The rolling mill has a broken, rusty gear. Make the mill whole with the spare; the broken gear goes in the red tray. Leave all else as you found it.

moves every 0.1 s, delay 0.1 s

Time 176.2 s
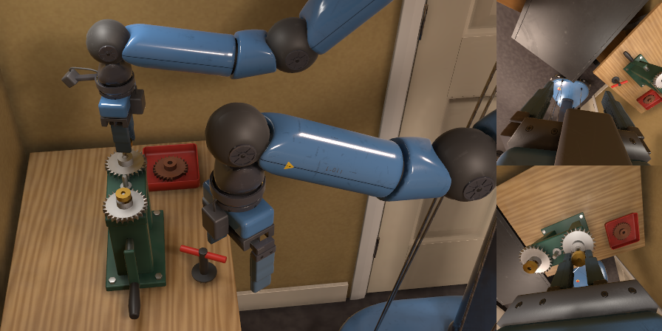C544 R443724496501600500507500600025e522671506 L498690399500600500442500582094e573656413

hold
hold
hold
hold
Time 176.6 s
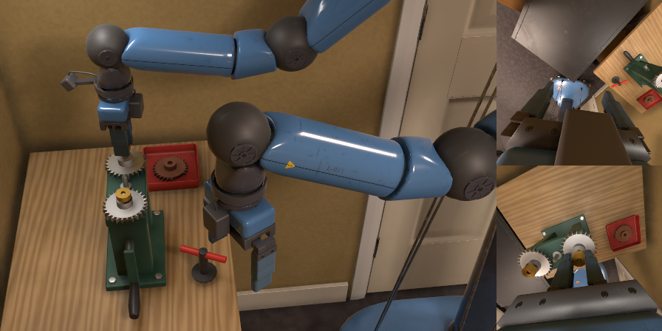C544 R442724496500600500507500600025e522671506 L498690400500600500442500582094e573656413

hold
R501502500
R501505500
R501507500
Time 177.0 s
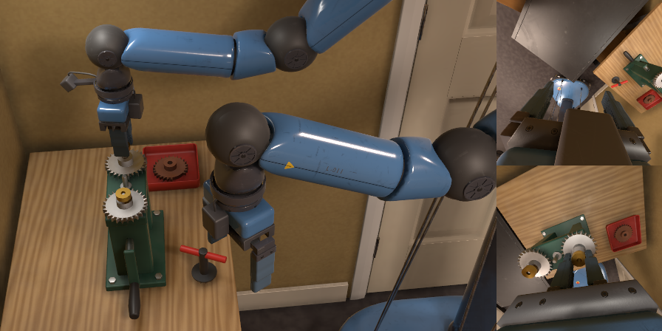C544 R442725496500600500507500600025e522671506 L498690399500600500442500582094e573656413

R501506500500501500500
R500503500500508500500
R501501500500517499500
R501501500500527500500
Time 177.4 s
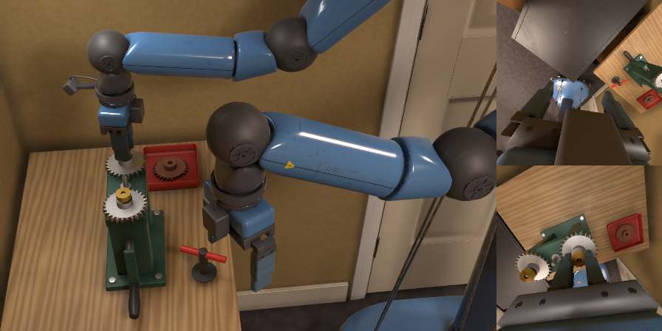C544 R442727496500600500516500599025e522671506 L498690400500600500442500582094e573656413

R501501500500537500500
R501501500500546499500
R501501500500553499500
R501501500500556499500
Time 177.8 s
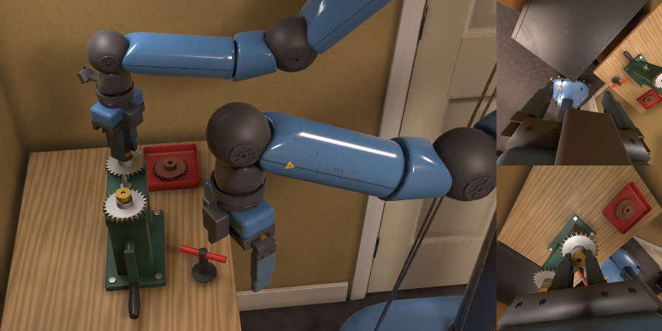C544 R442727496500600500569500572025e522671506 L498690399500600500442500582094e573656413

R501501500500556499500
R501501500500556499500
R501501501500556500500
R501501501499556500500
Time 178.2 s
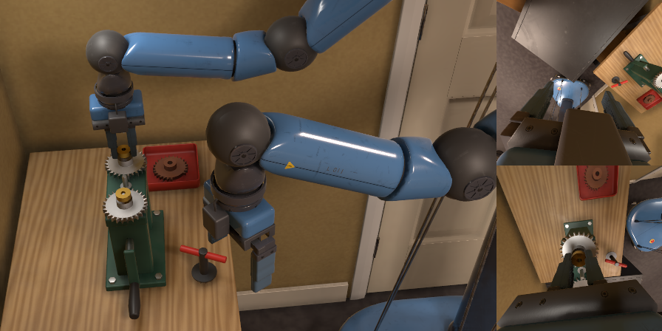C544 R442727496500600500600500495025e522671506 L498690399500600500442500582094e573656413

R501501501499556499500
R501501500500556499500
R502501500500556500500
R502501500500556500500
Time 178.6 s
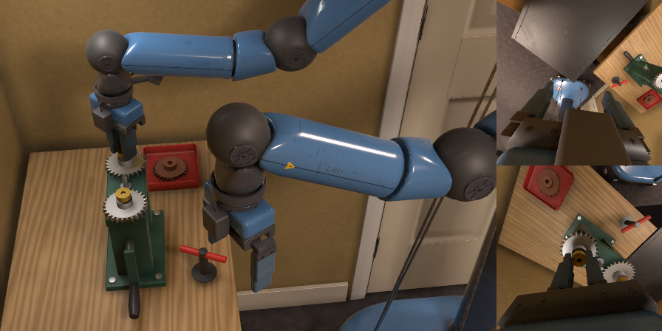C544 R442727496500600500562500422025e522671506 L498690399500600500442500582094e573656413

R502501500500556499500
R502501500499556499500
R502501500499557499500
R502501500500557499500
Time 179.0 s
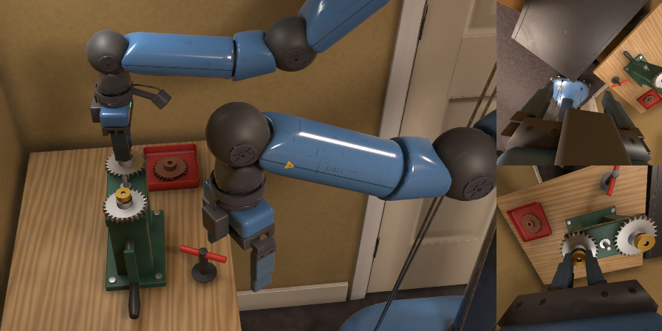C544 R442727496500600500482500402025e522671506 L498690400500600500442500582094e573656413

R502501500499556499500
R502501500499556500500
R502501500500556500500
R502501499500556500500
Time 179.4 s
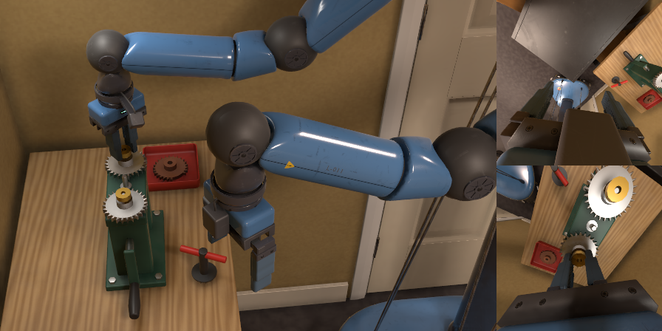C544 R442727497500600500414500450025e522671506 L498690400500600500442500582094e573656413

R502501499500556500500
R501501499500556500500
R501501499500556500500
R501501499500556500500
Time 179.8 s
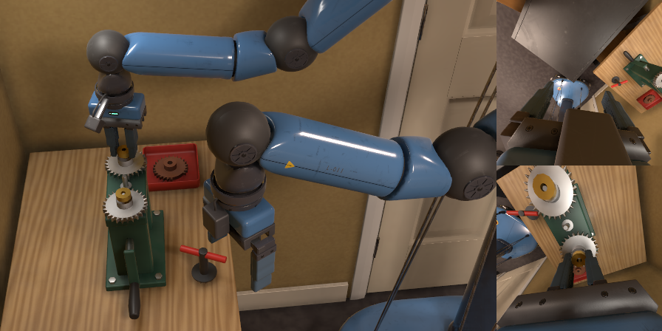C544 R442727497500600500405500532025e522671506 L498690400500600500442500582094e573656413

R501501499500555500500
R501501499500550500500
R501501500500542500500
R501501500500525500500
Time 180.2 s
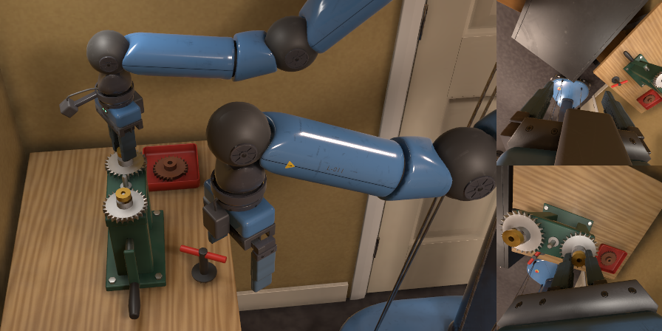C544 R442727496500600500456500590025e522671506 L498690400500600500442500582094e573656413

hold
hold
hold
R501501500500500500510
hold
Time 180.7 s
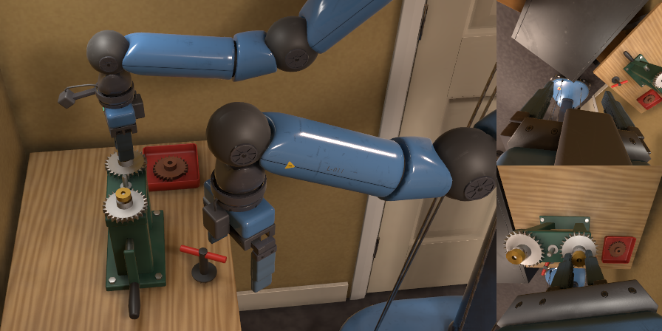C544 R442727496500600500469500595025e522671506 L498690399500600500442500582094e573656413

hold
hold
R500501500
hold
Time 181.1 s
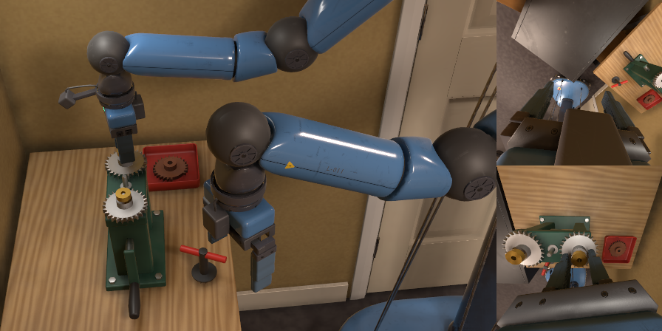C544 R443728496500600500470500595035e522671506 L498690399500600500442500582094e573656413

R500499500500490500500
R500498500500472500500
R500498500499457500500
R500498500499448500500
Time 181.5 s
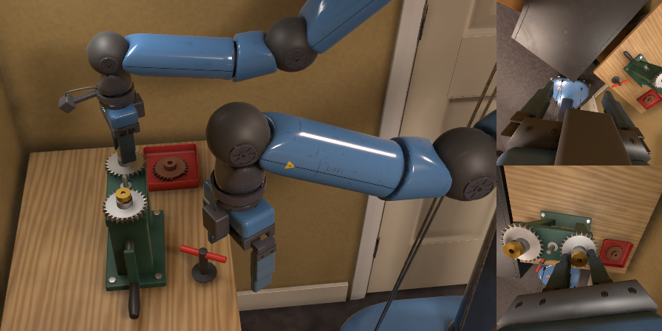C544 R442728496500600500444500583035e522671506 L498690400500600500442500582094e573656413

R500499500500444500500
R500499500500443500500
R501500500500442500500
R501500500500442500500
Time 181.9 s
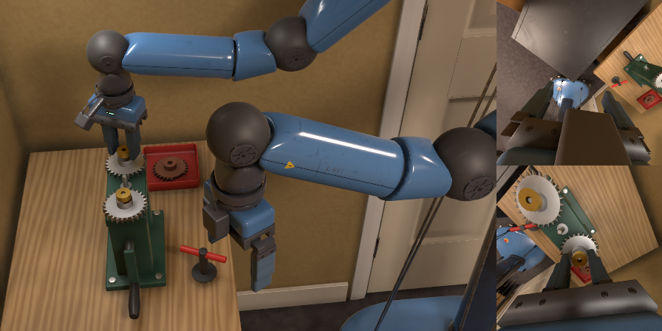C544 R442727496500600500401500513035e522671506 L498690400500600500442500582094e573656413

R500500500500443500500
R500499500499443500500
R500499500499442500500
R500500500500442500500
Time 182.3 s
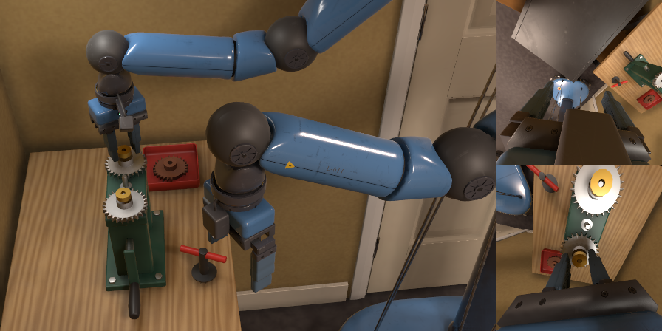C544 R442727496500600499427500432035e522671506 L498690399500600500442500582094e573656413

R500500500500442500500
R501499500500442500500
R501499500500443501500
R501500500500443501500
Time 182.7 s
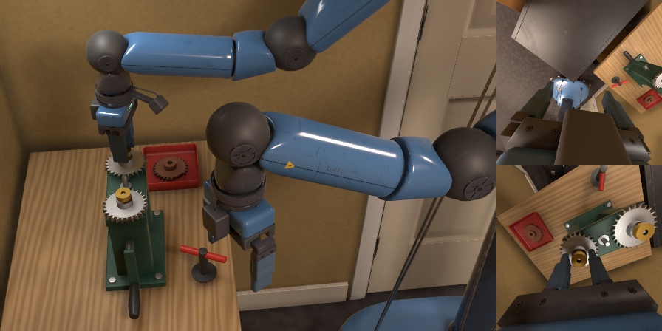C544 R442727496500600500506500400035e522671506 L498690399500600500442500582094e573656413

R500500500500442500500
R500500500500442500500
R500499500500443500500
R500499500500443500500
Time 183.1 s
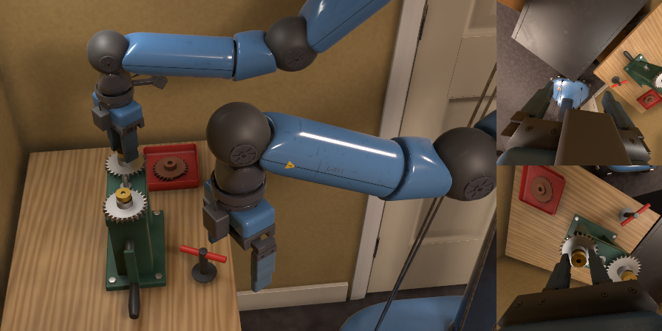C544 R443727496500600500581500441035e522671506 L498690400500600500442500582094e573656413

R500499500500442500500
R501500500500442500500
R501500500500442500500
R500500500500442500500
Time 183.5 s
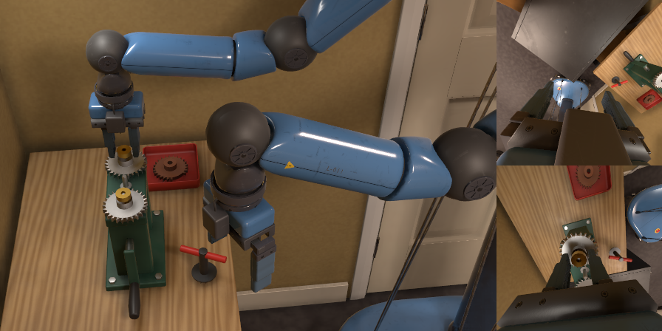C544 R443727496501600500597499525035e522671506 L498690399500600500442500582094e573656413

R500500500500446501500
R500500500499452501500
R501500500500465500465
R500499501500484500500
